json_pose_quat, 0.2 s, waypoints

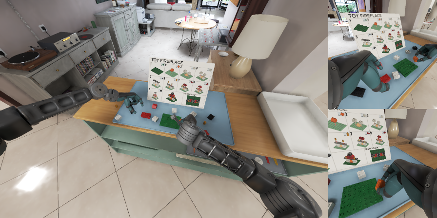R 600 -14 59, 33 40 -86, 77 -64 0, 14, tips 15 28 124, 15 68 125, 7 45 63, -10 42 56. L 602 250 117, -19 -52 -83, -94 34 0, 32, tips 15 -14 124, 15 -79 125, 6 -44 74, -10 -40 66. Base. Camera 234 16 618, 61 13 -78, 21 -98 0
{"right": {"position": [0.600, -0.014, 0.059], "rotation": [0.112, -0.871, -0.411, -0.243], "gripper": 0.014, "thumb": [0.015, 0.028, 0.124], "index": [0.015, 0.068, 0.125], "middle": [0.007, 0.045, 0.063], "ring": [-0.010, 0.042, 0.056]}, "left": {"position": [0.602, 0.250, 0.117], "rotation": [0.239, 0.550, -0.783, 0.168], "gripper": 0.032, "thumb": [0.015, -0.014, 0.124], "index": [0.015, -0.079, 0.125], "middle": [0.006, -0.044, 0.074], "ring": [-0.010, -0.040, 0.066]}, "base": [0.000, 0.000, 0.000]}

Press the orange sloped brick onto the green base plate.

{"right": {"position": [0.604, -0.001, 0.059], "rotation": [0.087, -0.908, -0.322, -0.253], "gripper": 0.000, "thumb": [0.018, 0.059, 0.112], "index": [0.021, 0.037, 0.113]}, "left": {"gripper": 0.033, "middle": [0.006, -0.044, 0.075]}}
